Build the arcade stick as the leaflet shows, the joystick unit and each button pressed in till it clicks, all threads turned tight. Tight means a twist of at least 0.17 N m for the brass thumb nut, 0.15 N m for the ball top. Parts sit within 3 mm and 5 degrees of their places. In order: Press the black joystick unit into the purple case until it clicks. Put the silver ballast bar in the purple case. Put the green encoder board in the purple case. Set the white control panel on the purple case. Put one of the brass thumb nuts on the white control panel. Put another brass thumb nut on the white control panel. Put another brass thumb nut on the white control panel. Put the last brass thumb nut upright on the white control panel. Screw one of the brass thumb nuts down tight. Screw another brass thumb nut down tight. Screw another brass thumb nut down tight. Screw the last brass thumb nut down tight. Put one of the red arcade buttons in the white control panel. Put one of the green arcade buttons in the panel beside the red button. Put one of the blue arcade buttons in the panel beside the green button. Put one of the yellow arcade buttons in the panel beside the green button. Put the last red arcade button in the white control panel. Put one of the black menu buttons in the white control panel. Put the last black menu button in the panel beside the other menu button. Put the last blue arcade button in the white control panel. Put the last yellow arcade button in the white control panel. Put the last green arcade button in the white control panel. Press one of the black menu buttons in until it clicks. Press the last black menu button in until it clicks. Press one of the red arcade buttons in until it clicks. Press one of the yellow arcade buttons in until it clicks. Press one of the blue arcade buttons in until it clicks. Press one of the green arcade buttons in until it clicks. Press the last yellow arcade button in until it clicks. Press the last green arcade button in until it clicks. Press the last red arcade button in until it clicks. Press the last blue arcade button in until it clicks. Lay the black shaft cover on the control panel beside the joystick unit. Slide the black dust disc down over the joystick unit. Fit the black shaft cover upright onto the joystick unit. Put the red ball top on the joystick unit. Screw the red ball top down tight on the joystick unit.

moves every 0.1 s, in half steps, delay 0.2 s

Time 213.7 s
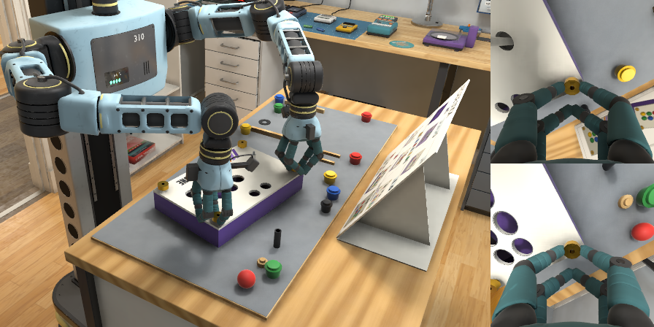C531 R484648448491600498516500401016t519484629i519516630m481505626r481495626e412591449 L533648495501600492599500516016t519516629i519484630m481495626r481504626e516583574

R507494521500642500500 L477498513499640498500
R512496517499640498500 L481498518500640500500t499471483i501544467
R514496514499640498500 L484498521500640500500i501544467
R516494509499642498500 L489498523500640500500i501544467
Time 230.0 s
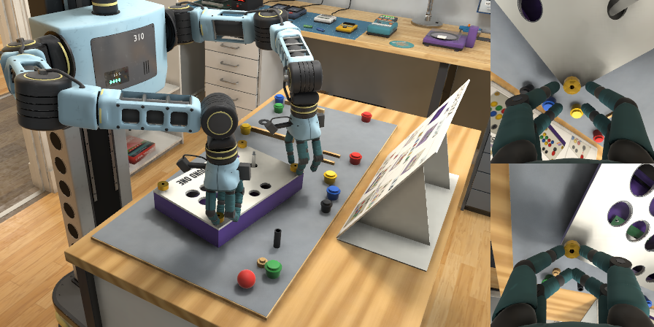C531 R493648448508600498522500597016t519484630i519516630m481505626r481495625e412588449 L537648501508600502473500596035t519526631i519474631m481475631r481525631e518588575

Ri497457466
Ri497457466
Ri497457466 L496498506500476500500
Ri497457466 L491498512500430500500
Ri497457466 L488498515500390500500e495492493
Ri497457466 L485498516500372500500
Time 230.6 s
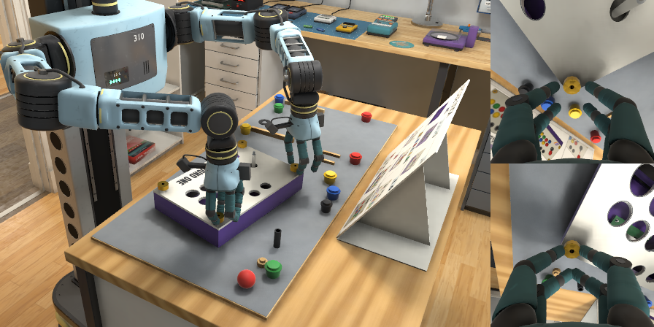C531 R493648448508600498522500597016t519484630i519516630m481505626r481495625e412588449 L537648501508600504458500591035t519526631i519474631m481475631r481525631e518588575

Ri497457466 L482498515500366500500
Ri497457466 L479498512500366500500
Ri497457466 L479498507500364500500
Ri497457466 L478498504500364500500
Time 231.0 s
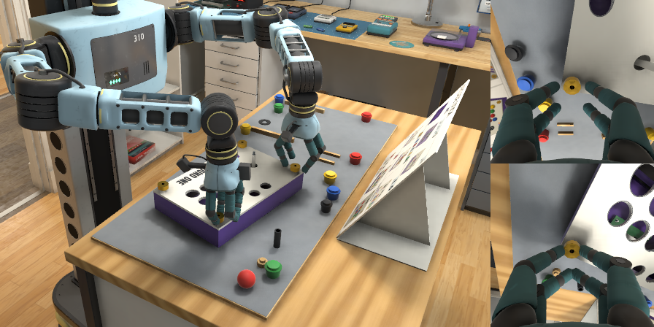C531 R493648448508600498522500597016t519484630i519516630m481505626r481495625e412588449 L534648504502600508405500531035t519526631i519474631m481475631r481525631e517587575

Ri497457466 L481498500500388500500t500488500i500511500m500511500r500489500
Ri497457466 L487498500500430500500
Ri497457466 L492498501500468500500t500494500i500505500m500505500r500495500
Ri497457466 Lt500493496i500511496m500512495r500488495
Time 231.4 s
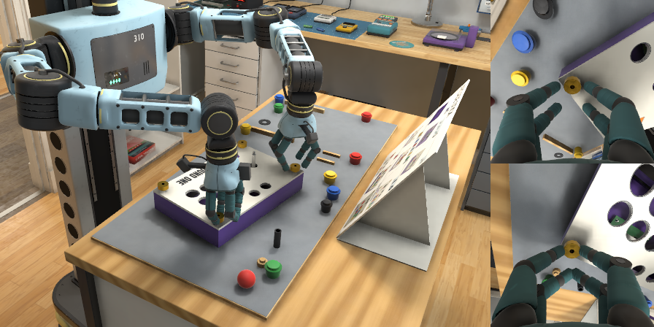C531 R493648448508600498522500597016t519484630i519516630m481505626r481495625e412588449 L531648504497600508407500463022t519519632i519480631m481481631r481519631e517587575

Ri497457466 L499500503t500481490i500529485m500527485r500473485
Ri497457466 Lt500471482i500542471m500539472r500460471
Ri497457466 Lt500470483i500542470m500533475r500466474
Ri497457466 Lt500469482i500543469m500530477
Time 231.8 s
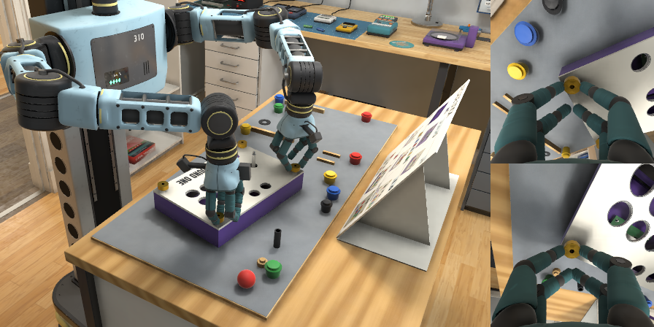C531 R493648448508600498522500597016t519484630i519516630m481505626r481495625e412588449 L531648503496600508409500458017t519516630i519483630m481495625r481505626e517587575

Ri497457466 L501496504500518500500
Ri497457466 L506496504500550500500t499470483
Ri497457466 L510496505500578500500
Ri497457466 L512496504500592500500
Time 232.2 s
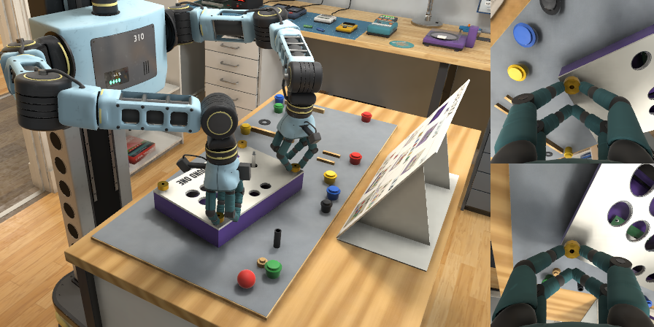C531 R493648448508600498523500597016t519484630i519516630m481505626r481495625e412588449 L531648504497600508405500469017t519516629i519483630m481495625r481505625e517588575

Ri497457466 L513496502499596498500
Ri497457466 L513496500498596501500
Ri497457466 L510496498498580501500
Ri497457466 L506496498498552501500
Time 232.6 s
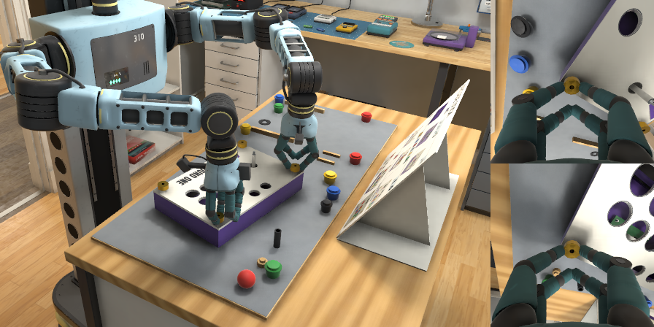C531 R493648448508600498523500597016t519484630i519516630m481505626r481495625e412588449 L534648504502600509404500527017t519516630i519483630m481495625r481505625e517588575

Rt500529485i497457466
Ri497457466 L494496496500510500500
Ri497457466
Rt501530484i497457466
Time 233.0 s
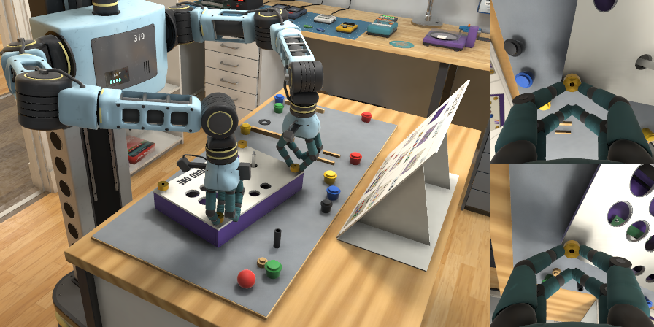C531 R493648448508600498522501597016t518483630i519515630m481505626r481495625e412588449 L535648504504600508412500548015t518515629i519484630m481495625r481505625e518588575

R498498501i497457466
Ri497457466
Ri497457466 L495496493498512501500t501472484i500543468e496494495
Ri497457466 L497498492498532501500
Ri497457466 L499498492498540501500
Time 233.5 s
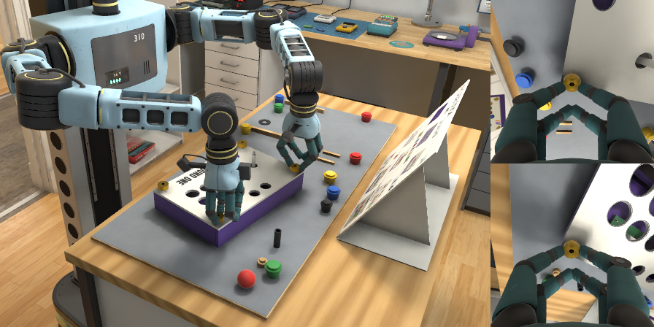C531 R493648448508600498523501597016t518483630i519515630m481505626r481495625e412588449 L535648504504600508413500550015t518515629i519484630m481495625r481505625e518588575

Ri497457466 L497496491498530501500
Ri497457466 L493496492
Ri497457466 L491498493499506498500
Ri497457466
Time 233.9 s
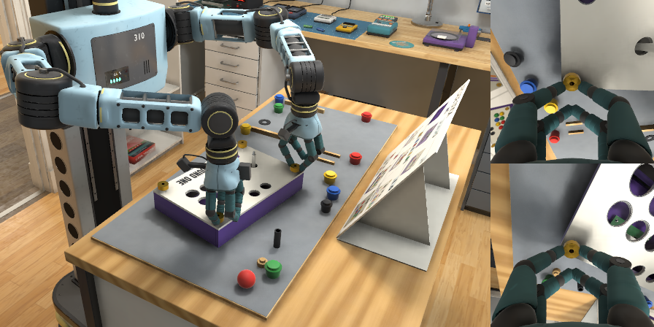C531 R493648448508600498523501597016t518483630i519515630m481505626r481495625e412588449 L536648504505600507423500564015t520515629i519484630m481495625r481505625e518587575

Ri497457466
Ri497457466 L492496494498502501500
Ri497457466
Ri497457466
Rt501516494i498475487m500483490r500517490 L489498493498500501500t499485493i500525487m500517490r500483490
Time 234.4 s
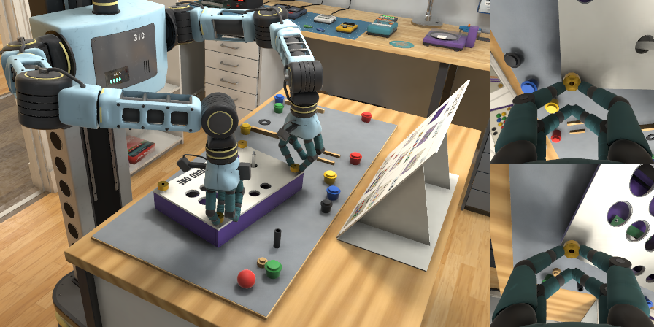C531 R493648448508600498523501597016t518483630i519515630m481505626r481495625e412588449 L537648504506600507424500565015t520515629i519484630m481495625r481505625e518587575

R498498501502498499500t500499500i500499500m500499500r500499500 L489498493498496501500t500499500i500499500m500499500r500499500
R498498501502496499500t500498500i500502500m500502500r500498500 Lt500502500i500498500m500498500r500502500
Rt500496500i500504500m500504500r500496500 Lt500504500i500497500m500496500r500504500
Rt500494500i500507500m500511502r500490502 L493498498500498500500t500507500i500494500m500490502r500511502
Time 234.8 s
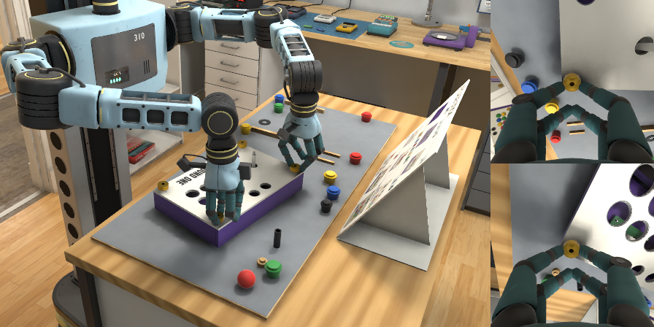C531 R493648448508600498521500598020t518481630i519517630m481506627r481493626e412588449 L536648503506600506423501564020t520517630i519481630m481493626r481506626e518587575

Rt500493500i500508500m500514503r500487503 Lt499509501i500493500m500487503r500514503
Rt500496501i500508501m500514504r500486504 Lt499506501m500486504r500514504
Ri500503501m500511503r500490503 Li500498500m500490503r500511503
Rr500493503 Lm500493502
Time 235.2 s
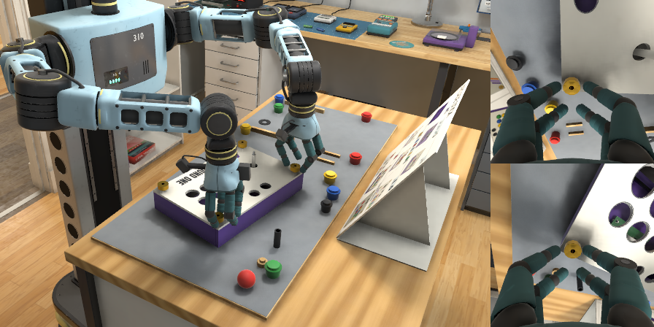C531 R493648448508600499521500598034t518475631i519525630m481518629r481482629e412588449 L535648503506600506423500563034t519525630i519475630m481482629r481518629e517587575

Rm500504501r500496501 Lr500504501
R499500503 Li500500501
hold
Rm500501500r500499500
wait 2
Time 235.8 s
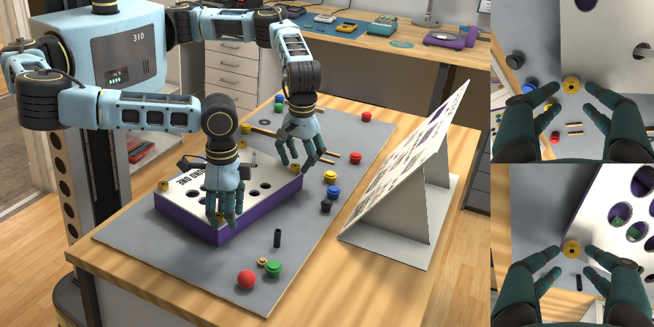C531 R493648448508600499521500598035t518475631i519526631m481525631r481475631e412588449 L535648503506600506422500563035t519526631i519474631m481475631r481525631e518587575

R498480501497494499500 L504482505498498501500
R501462497497484497500 L515468514496492499500
R513452489492454495500 L546466532489478500500r500501500
R526454478487424492500 L574476552482460498500m500499500
R535468473481400490500 L596490565472442499500
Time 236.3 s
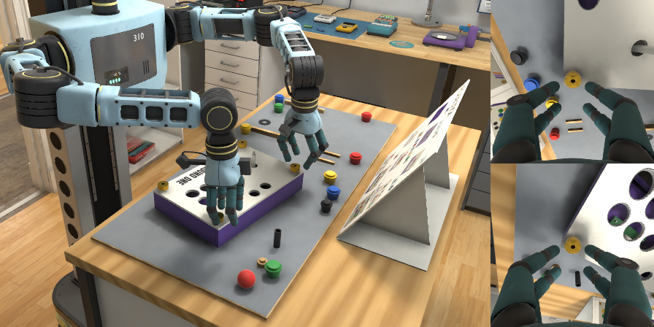C531 R494643447510599498510502600034t518475631i519526631m481525631r481475631e412586449 L539644505506600504419502559035t519526631i519474631m481475631r481525631e519586578

R536480470477392489500t500494500i500506500m500506500r500494500 L607500572466430500500t500506500i500495499m500494500r500506500
R532490471473390489500 L610508575461422503500
R528496473471390489500i500505500 L610512575460420508500
R527498473469390490500 L605518573462428512500
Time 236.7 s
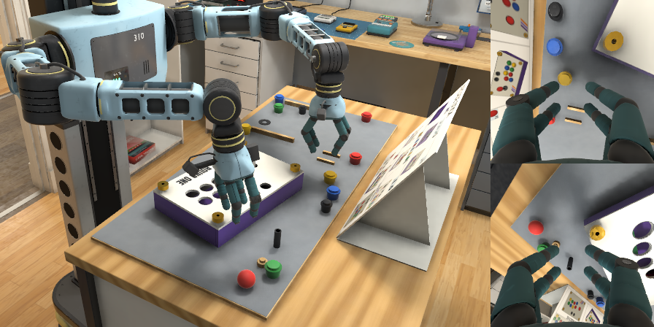C531 R501639442519598494448515584042t518471631i519529631m481529631r481472631e414586450 L557644517507599487403510521042t519529631i519471631m481472631r481529631e522588595

R527500473465390491500 L596522567468438512500i500499500
R525504474461392493500 L577528555477456508500
R525506476459394493500 L552528539485472505500
R525508474457394494500 L526520520
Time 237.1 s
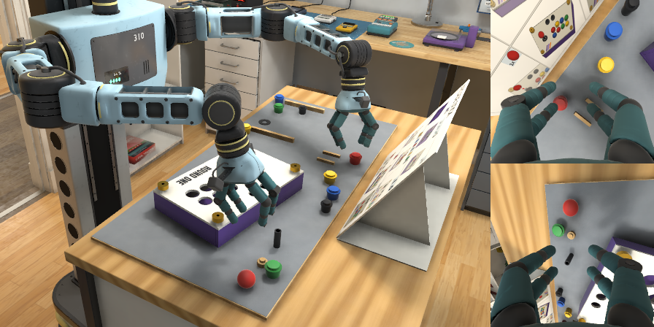C531 R507639437529595491409530528046t518469631i519531631m481531631r481469631e414588450 L575647528508595470402502480046t519531630i519469631m481470631r481531631e523593605

R527508473454394495500 L509508507496494499500
R527512473450396497500
R528516473448398497500
R530522472446400498500
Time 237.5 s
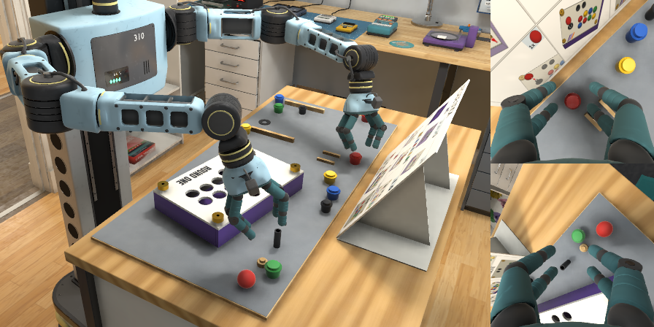C531 R512641432538591487414530458046t518469631i519531631m481531631r481469631e415590450 L579650531509594467404500473046t519531630i519469631m481470631r481531631e523595607

R532530470447404500500
R525538474453420500500
R517540483464440500500
R507528491478466499500
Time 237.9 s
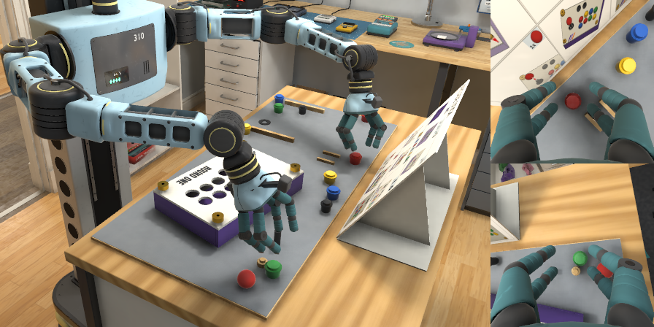C531 R518646427547587484455508411046t518469631i519531631m481531631r481469631e417594451 L579650531510594467404500473046t519531630i519469631m481470631r481531631e523595607

R501514496
hold
R497500499499500498500
hold
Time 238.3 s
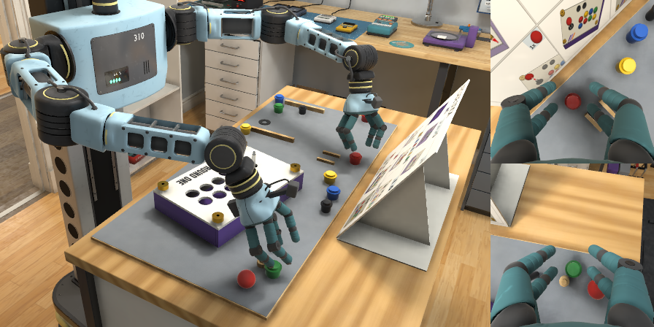C531 R520650425549586484469500405046t518469631i519531631m481531631r481469631e418596452 L579650531509594467404500474046t519531630i519469631m481470631r481531631e523595607

hold
R496498501
hold
L496498499
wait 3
L495526498501500502500
